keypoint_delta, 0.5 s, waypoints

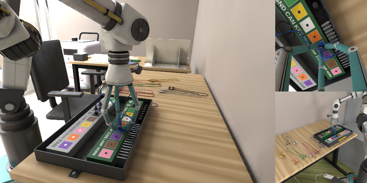R -50 291 454, 0 100 0, 28 0 -96, 21, tips 0 -17 200, 15 9 200, -15 9 200. Base. Camera 346, 1 36 93, 100 -2 0

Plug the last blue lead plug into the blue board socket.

R500500500506500480494500521t500511498i490494498m510495498 B500500500
